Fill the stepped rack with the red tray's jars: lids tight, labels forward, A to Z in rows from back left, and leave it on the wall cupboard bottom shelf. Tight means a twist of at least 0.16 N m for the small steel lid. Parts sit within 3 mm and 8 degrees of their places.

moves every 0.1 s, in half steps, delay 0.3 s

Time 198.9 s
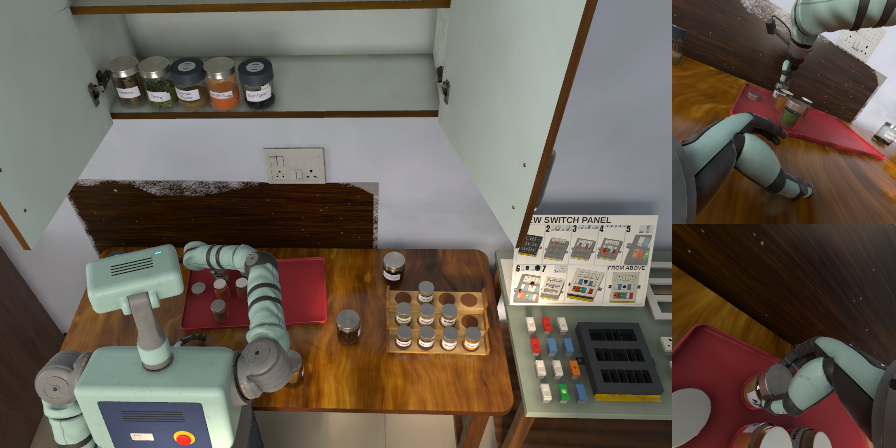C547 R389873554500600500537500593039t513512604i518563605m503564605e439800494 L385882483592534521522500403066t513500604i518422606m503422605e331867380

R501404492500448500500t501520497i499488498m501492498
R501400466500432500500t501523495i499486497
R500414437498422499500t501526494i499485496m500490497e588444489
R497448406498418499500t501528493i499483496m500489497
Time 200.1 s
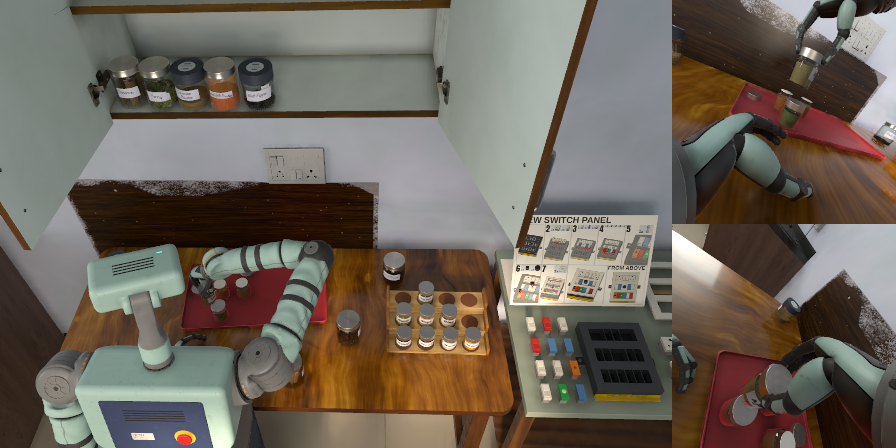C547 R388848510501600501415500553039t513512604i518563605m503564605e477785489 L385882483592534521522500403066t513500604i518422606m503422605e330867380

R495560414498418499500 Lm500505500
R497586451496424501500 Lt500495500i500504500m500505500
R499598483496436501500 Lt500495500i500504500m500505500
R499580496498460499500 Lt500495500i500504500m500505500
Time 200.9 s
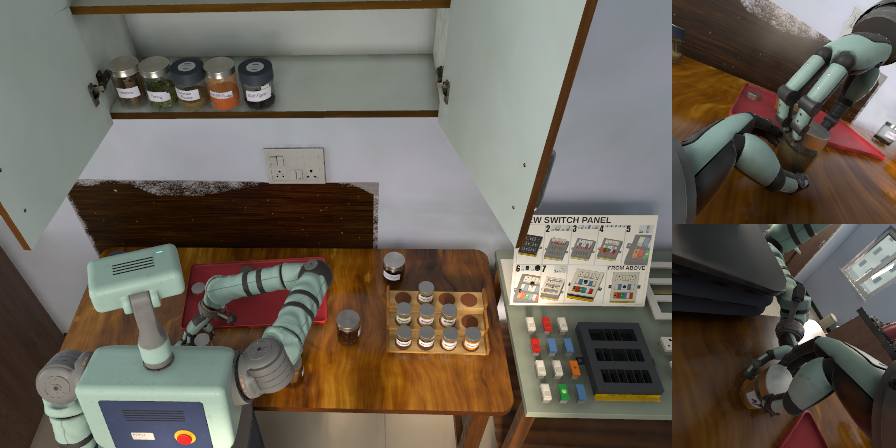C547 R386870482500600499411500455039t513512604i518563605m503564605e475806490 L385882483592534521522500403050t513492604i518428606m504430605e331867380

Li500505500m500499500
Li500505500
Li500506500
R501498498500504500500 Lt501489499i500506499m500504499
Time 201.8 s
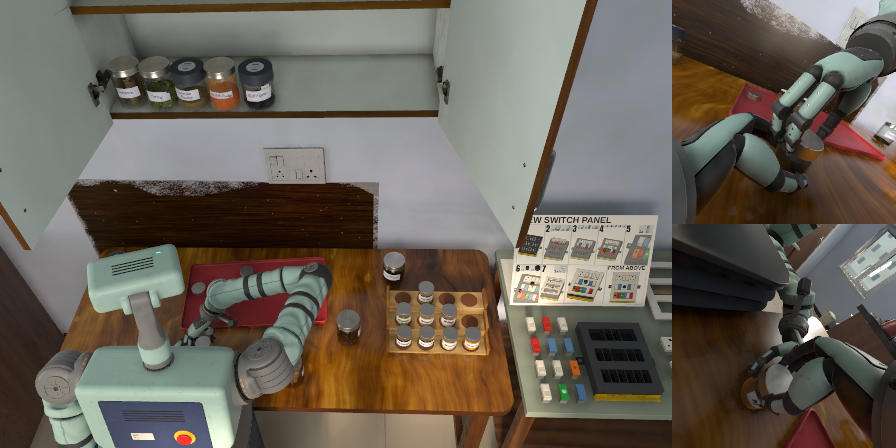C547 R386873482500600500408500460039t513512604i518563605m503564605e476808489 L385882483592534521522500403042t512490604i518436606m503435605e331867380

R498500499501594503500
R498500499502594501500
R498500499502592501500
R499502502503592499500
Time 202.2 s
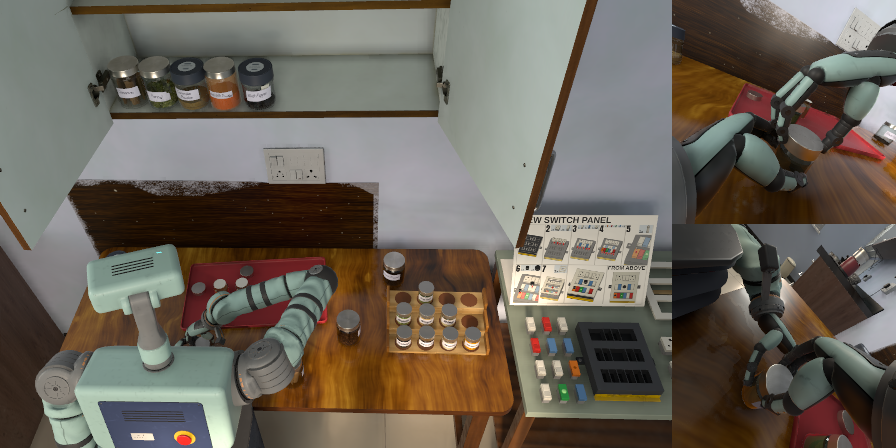C547 R386873482502600500401502510039t513512604i518563605m503564605e479811487 L385882483592534521522500402041t512489604i517436605m503436605e330867380

R499502502501594498500
R500502500501592498500
R500502500503584497500
R498500499503552497500
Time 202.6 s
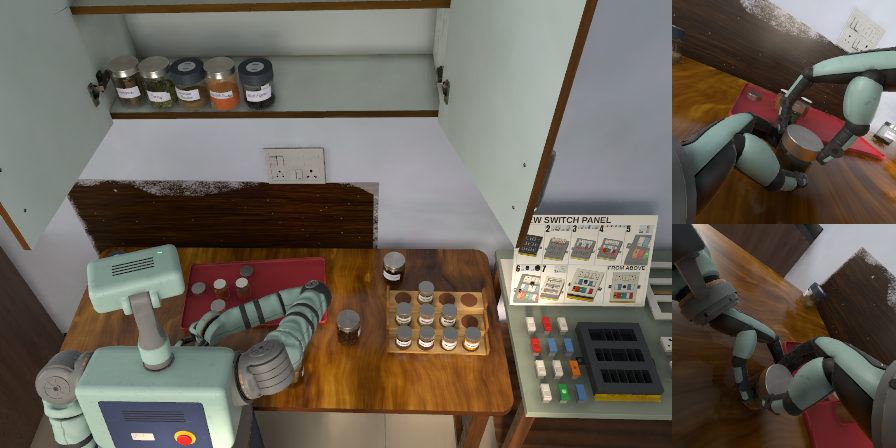C547 R386874482500600499438500579039t513512604i518563605m503564605e472826486 L385882483592534521522500402041t512490605i517437605m503436605e331867380

hold
Lt502471493i500519495
hold
Rt502522496i499488498m501492498
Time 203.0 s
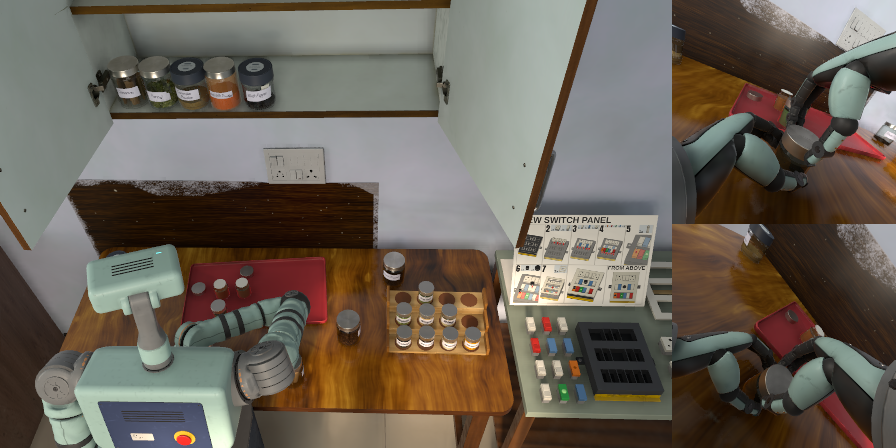C547 R386874483499600500489500599039t513512604i518563605m503564605e458834485 L385882483592534521522500402041t512490605i517437605m503436605e331867380

Rt500507499i500496499m500497499
R501498498t500499500i500501500m500501500
Rt500499500i500501500m500501500
R501498498500494500500t500499500i500502500m500502500
R501498496498462499500t500499500i500502500m500503500e537494497
R503498497498426499500t500496500i500506500m500506500
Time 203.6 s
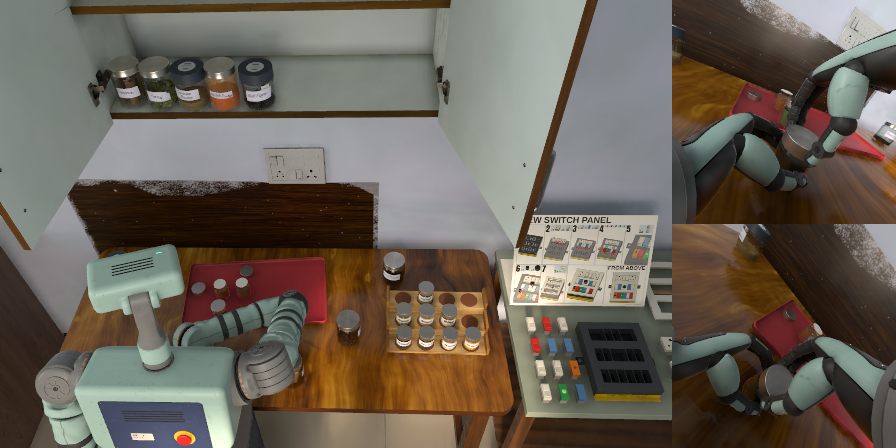C547 R386874483500600500492500600042t512510604i518564605m503564605e457834485 L385882483592534521522500403041t512490605i518437605m503436605e331867380

R503496499500410500500t500492500i500509500m500508500
R501496498502404501500t500495500e578448500
R501496496499404502500t500498500
R501496498499406502500
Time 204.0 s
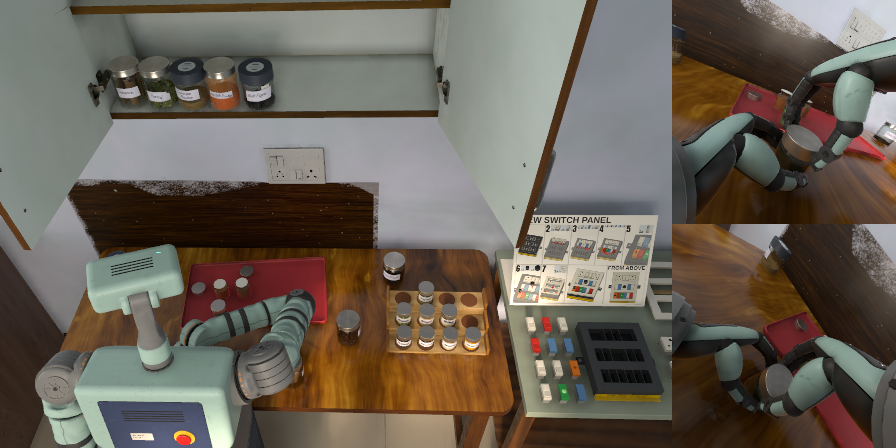C547 R386874483500600499473501596046t513509604i518566605m503567605e465832485 L385882483592534521522500403041t512490605i518437605m503436605e331867380

R503496499499406502500
R503496499497406501500
R501496498497406501500
R499494502499408502500e472448520
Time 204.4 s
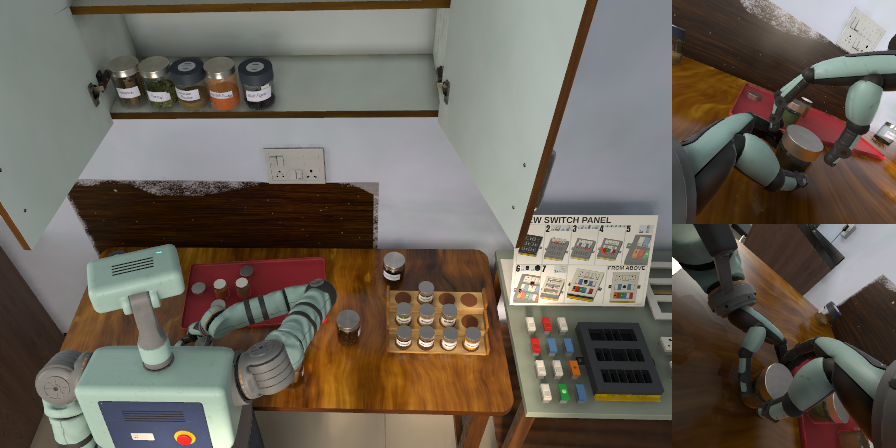C547 R386874482501600500412501547059t513503604i518574605m503574605e478820485 L385882483592534521522500403041t512490605i518437605m503436605e330867380

R499494502500410500500
R499494497498408499500
R499494497497406501500
R499496497497406501500
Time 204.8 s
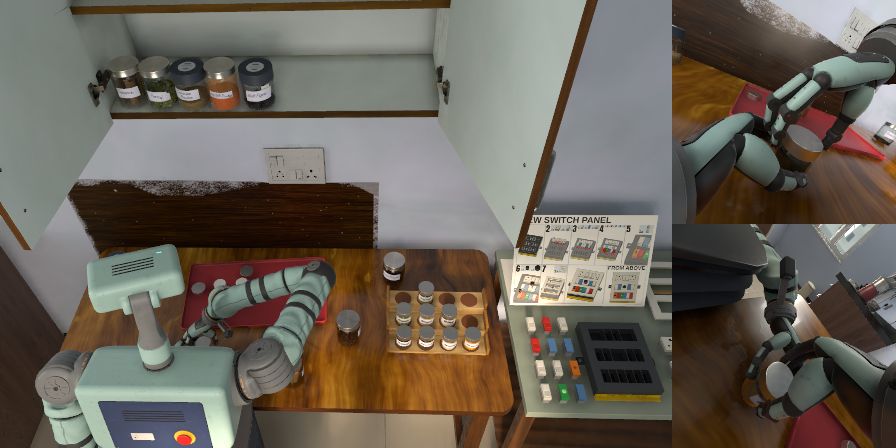C547 R386874482501600501403501477059t513503605i518575605m503574605e477806489 L385882483592534521522500403041t512490605i518437605m503436605e331867380

R499496496498406499500
R499496496498406499500t500503500i500497500m501497500
R499496496498406499500t500505500i500495500m501495500
R499494497501414498500t500505500i500495500m500495500
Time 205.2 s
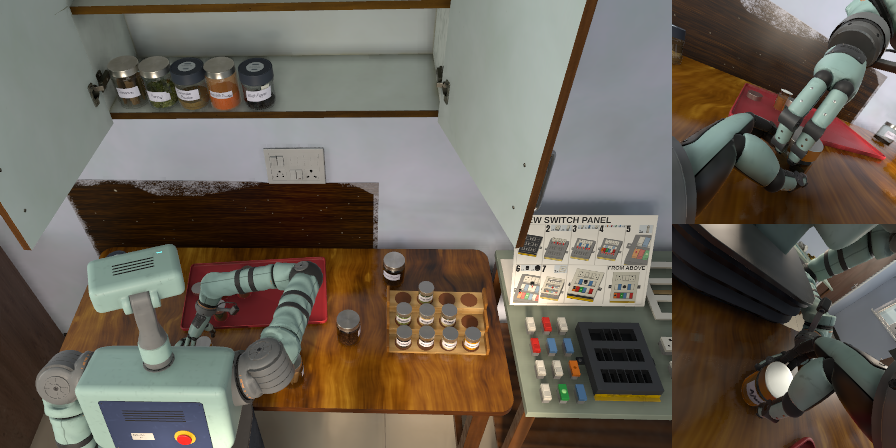C547 R386874483500600501434501425059t513503605i518575605m503574605e467810492 L385882483592534521522500403041t512490605i518437605m503436605e331867380

R499496497501446498500t500505500i500495500m500495500
Rt500504500i500495500m500495500
R501496496500496500500t500504500i500495500m500495500
R503496499t500499500i500495500m500495500
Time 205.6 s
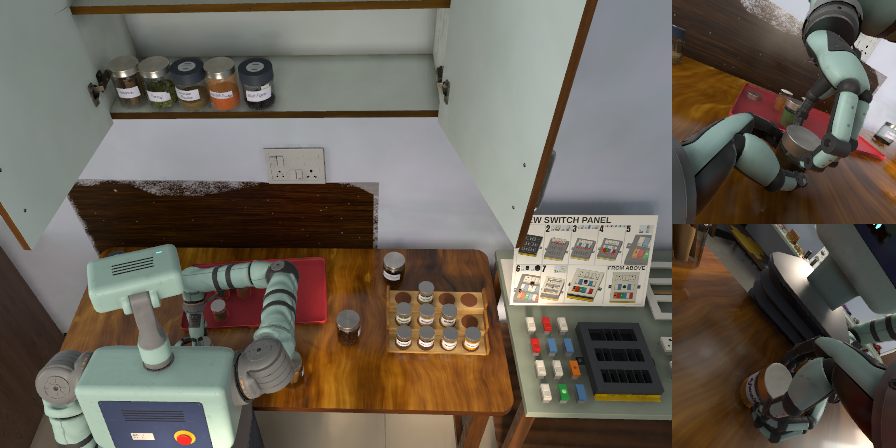C547 R386873482500600500505500400051t513507605i518570605m504570605e451810494 L385882483592534521522500403041t512490605i518437605m503436605e331867380

Ri500499500m500495500
Rt500506500i500497500m500499500
Rt501518498i500491499m500496499
Rt502527495i499484497m500492498
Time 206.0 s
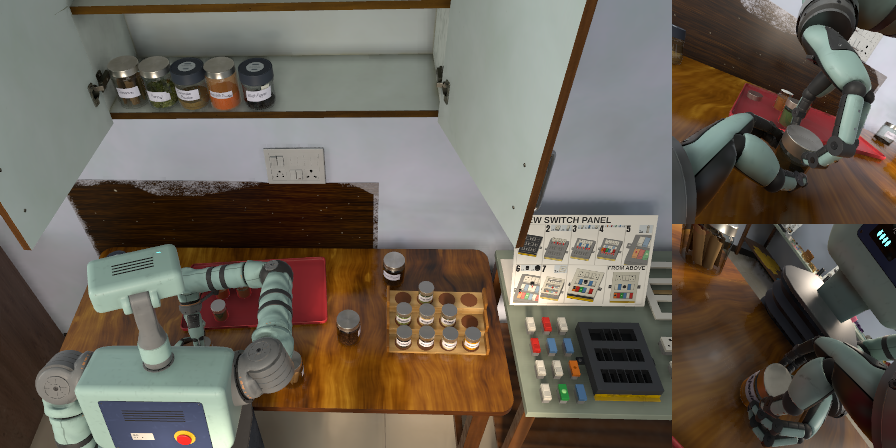C547 R386873482500600500514500401044t513509605i518566605m504565605e448810494 L385882483592534521522500403041t512490605i518437605m503436605e331867380

Rt502527494i499482496m500490497
Rt502528493i499480495m500488496
R501498498500504500500
R501498498500522500500m501488497
R501498498500546500500e536500499
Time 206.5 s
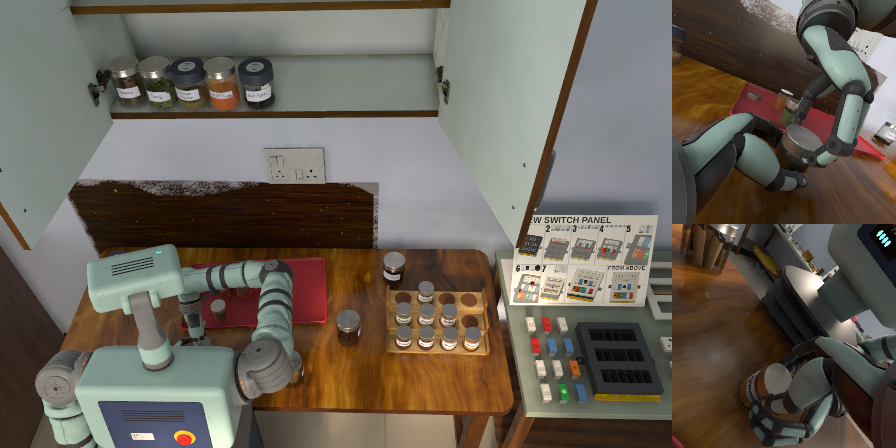C547 R386873482500600500514500401040t513512605i518564605m503564605e448810494 L385882483592534521522500403041t512490605i518437605m503436605e331867380

R501498498500568500500
R501500498502582501500
R501500498500588500500
R500500500499590502500
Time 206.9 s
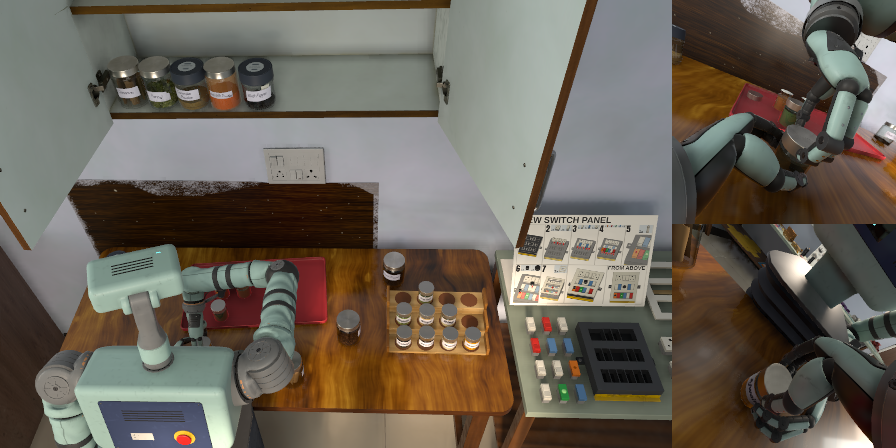C547 R386873482500600500495500400039t513512605i518564605m503564605e452810494 L385882483592534521522500402041t512489605i518437605m503436605e331867380

R500500500499590502500e563484487
R502502501502590501500
R502502501503590499500
R502502501500584500500e526478492
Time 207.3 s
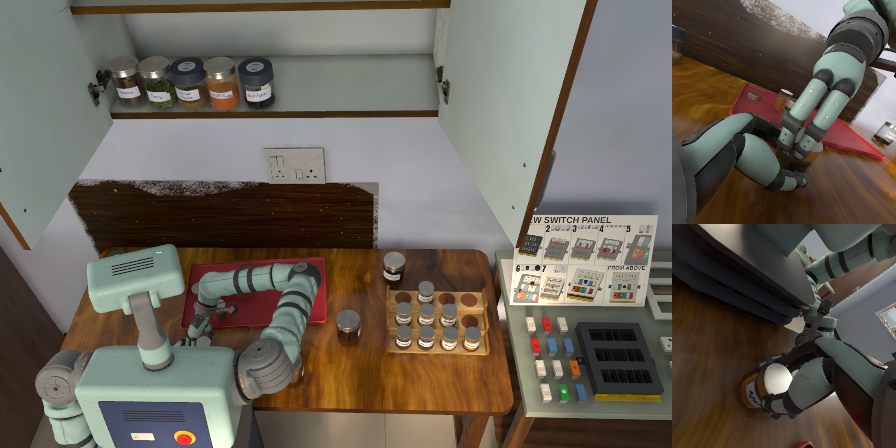C547 R386874482501600500429500430039t513512605i518564605m504564605e468810491 L385882483592534521522500402041t512489605i518437605m503436605e330867380

R500502500499552502500
R501502503499520502500t508527493
R501502503
Rt510528493
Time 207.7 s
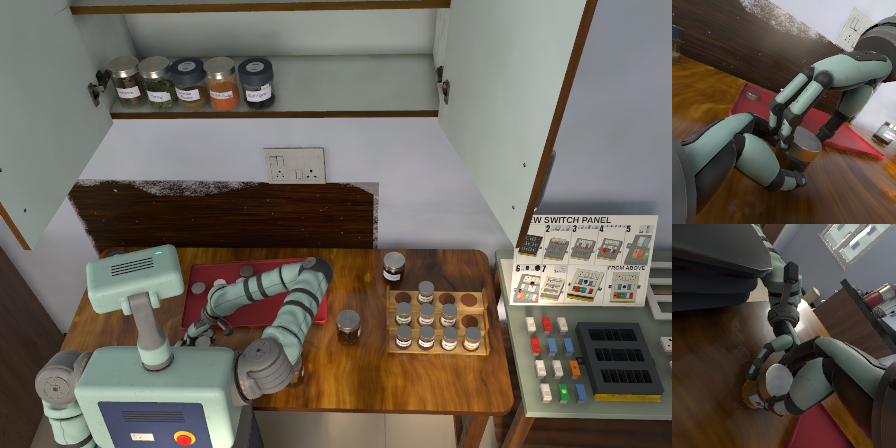C547 R386874482501600500402501480039t508513604i519563605m504565605e476803490 L385882483592534520522500402041t512489604i518436606m503435605e330867380

R501502503503504499500
R502502501503524499500t511528493
R502502501501544498500
R501500503500534500500
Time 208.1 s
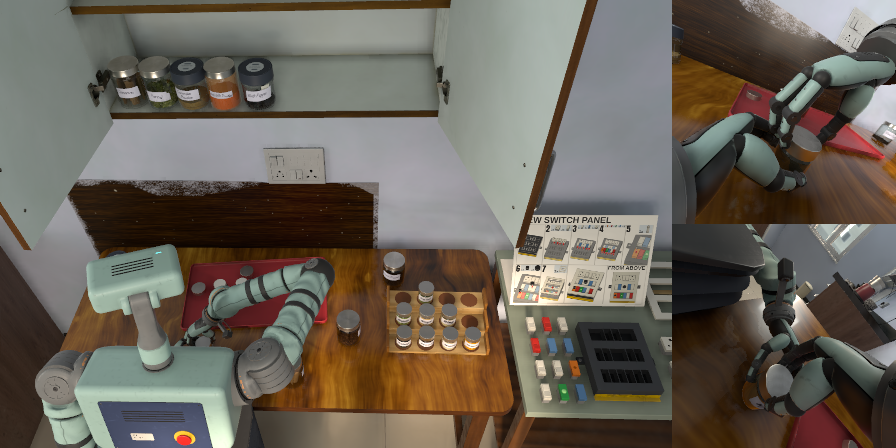C547 R386874482500600499401500488039t508512604i519563605m504565605e477804489 L385882483592534520522500402041t511489604i518436606m503435605e330867380

Rt514528493
hold
Rt516528492m499487496
Rt512522496i498487497m499490497 Lt503476495i499518496m501511497
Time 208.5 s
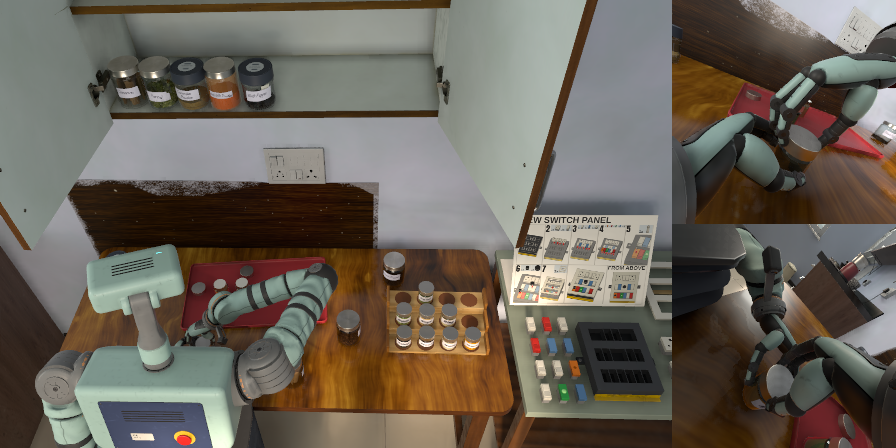C547 R386874482499600499400499508039t506513604i520562605m504565606e479808488 L385882483592534520521499402041t511488604i518435606m503434606e330867381

Rt504507499i499496499m500497499 Lt503480496i499516496m501510497
R501498503t499500500i500501500m501501500 Lt503482497i499515497m501509498
R501496503t499499500i499501500m501501500 Lt503484498i499514498m500508498
Rt500498500i499502500m500502500 Lt502488499i499510499m500506499
Rt501498500i499501500m500502500 Lt500495500i500503500m500502500
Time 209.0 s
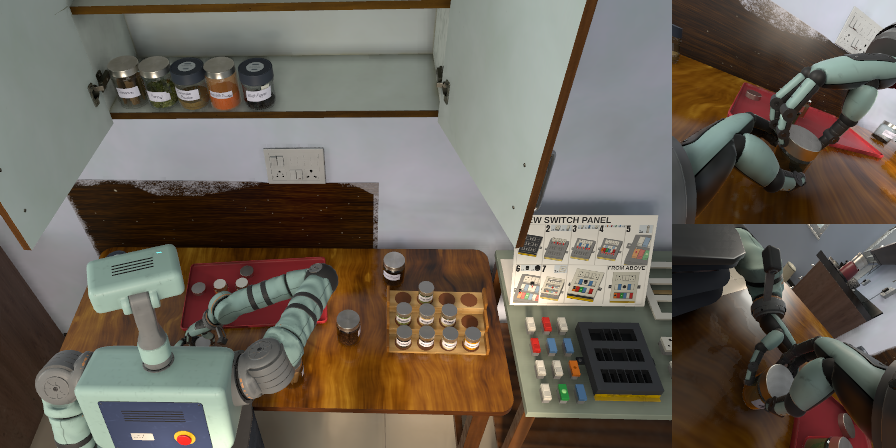C547 R386874482499600499400499508039t507512604i521563605m503565605e479808488 L385882483592534519521499402041t511488604i518435606m504434606e330867381

Rt502495500i500505500m500505500 Lt499499500i500499500m500499500
Rt504492500i499510500m500508500 Lt499500500i500498500m500498500
Rt504494500i498509500m500506500 Lt499500500i500498500m500497500
Rt504497500i498505500 Lt499501500i500497500m500497500
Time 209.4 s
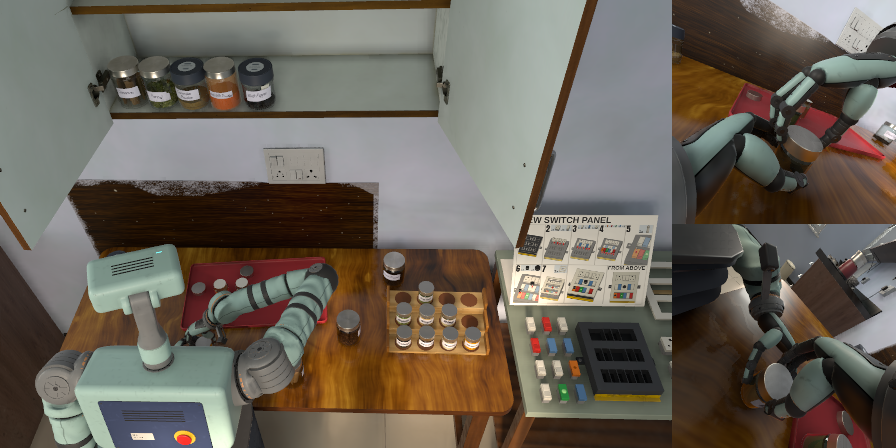C547 R386874482500600500400500509045t507509604i520566605m504568605e479808488 L385882483592534521522500402043t512490605i518435606m504435606e330867380

Rm499501500 Lt500504499i500494499m500494500
Rt502501501 Lt501510499i500490499m500490499
Lt501509500i500490500m500491500
Rt501501500 Li500494500
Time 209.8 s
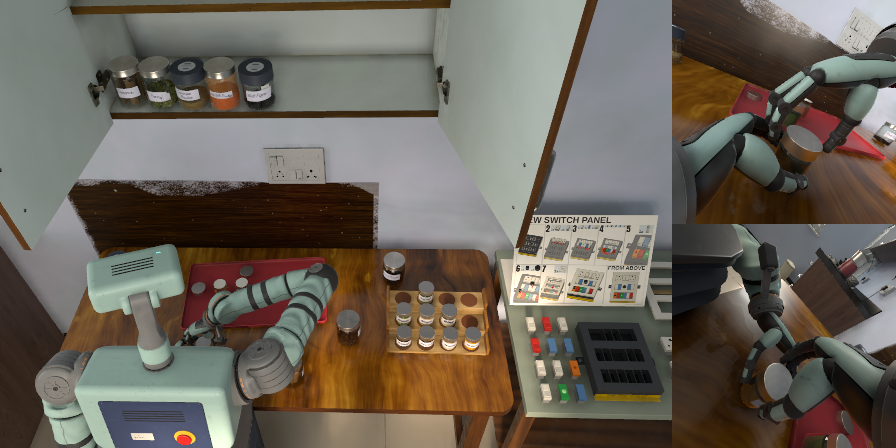C547 R386874482500600500400500509059t511503604i518575605m504574605e479808488 L385882483592534521522500403048t511492605i518432606m504431606e330867380

Lt501501500
hold
R501498498500496500500
R501498496501472498500
R501498496501448498500
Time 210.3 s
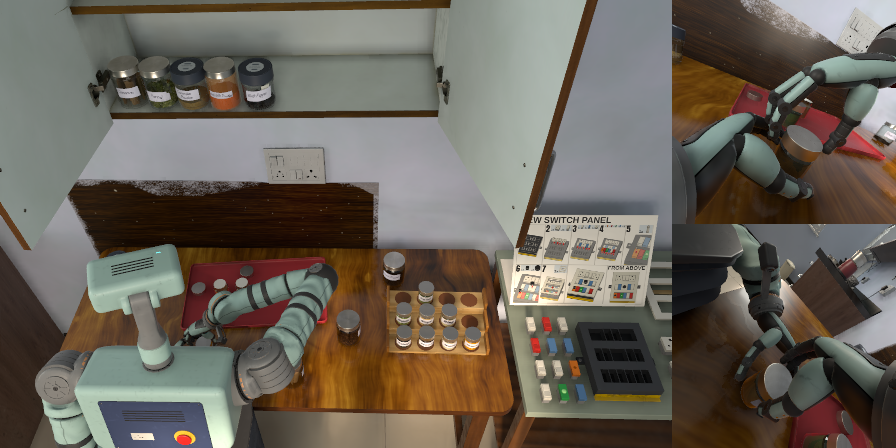C547 R386874482500600500400500509058t513504604i518575605m503575606e479808488 L385882483592534521522500403067t512501604i518422606m504422606e330867380

R498496499500438500500
R498494499500440500500t500504500i500497500m500497500
R499494497499464502500t500506500i500495500m500495500
R499496496499488502500t500506500i500495500
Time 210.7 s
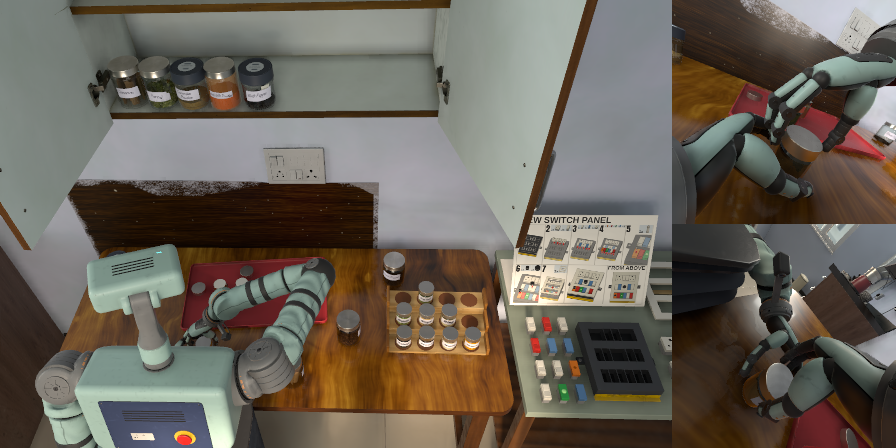C547 R387874482501600500401501489058t513504604i518575605m503575606e476802489 L385882483592534521522500403066t513500604i518422606m504422606e330867380

R501498498t500505500i500495500m500495500
Rt500505500i500495500m500495500
Rt500499500i500495500m500495500
Rt500498500i500495500m500494500
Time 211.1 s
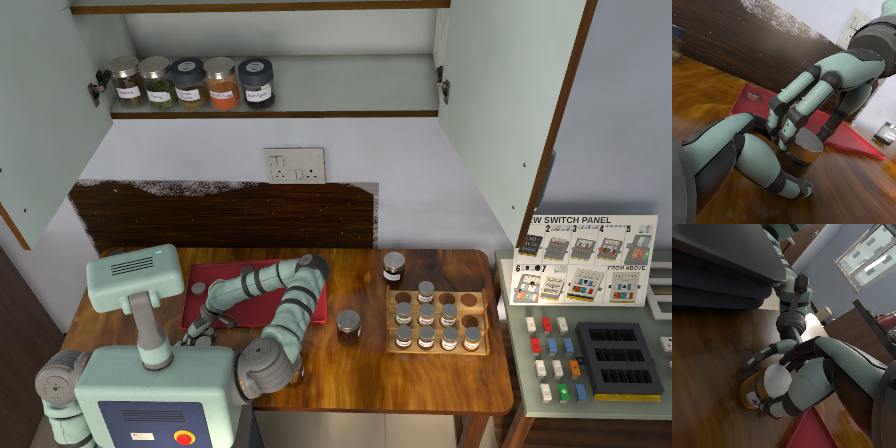C547 R386873482500600500408500461051t513508604i518572605m503571606e474801490 L385882483592534521522500403066t513500604i518422606m504422606e330867380

Rt500503500i500499500m500499500
Rt500510499i499498499m500500499
Rt501515498i499496499m500499499
Ri499494499m500497499
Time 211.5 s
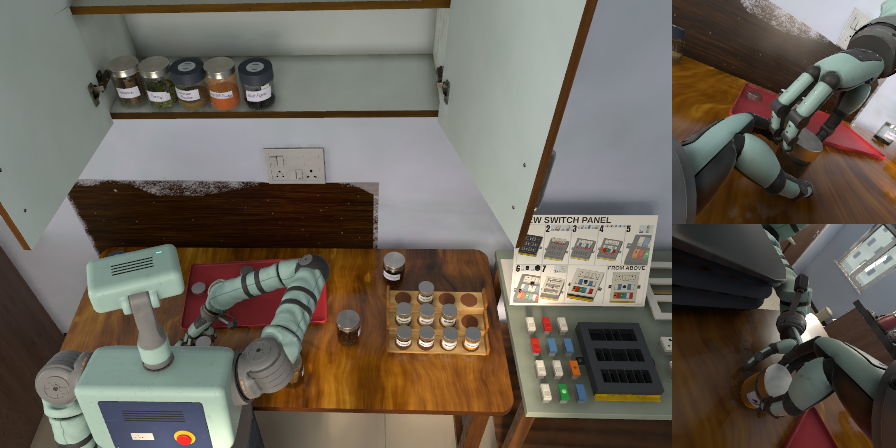C547 R386873482500600500408500461044t513509604i518565605m503565606e474801491 L385882483592534521522500403066t513500604i518422606m504422606e330867380

Rt501512499i500491499m500494499
hold
Rt500512499
hold
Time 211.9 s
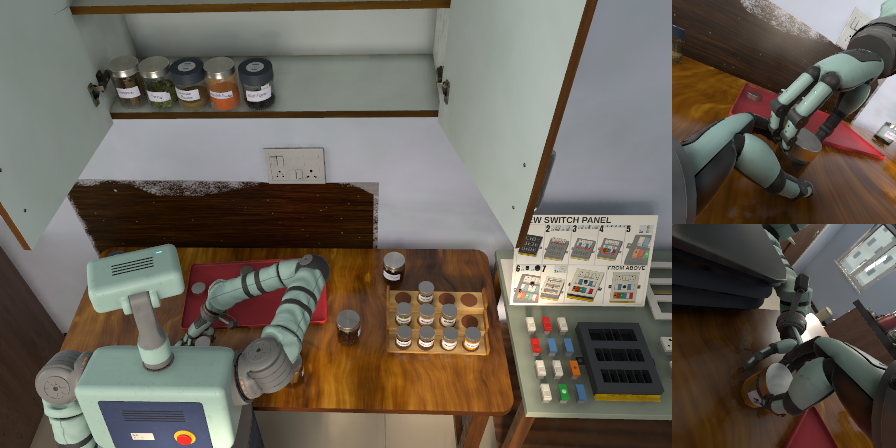C547 R386874482500600500408500461041t513513604i518567605m503567605e474801491 L385882483592534521522500403066t513500604i518422606m504422606e330867380

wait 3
R499498497
hold
hold
R500482500500502500500
R500460500500506500500
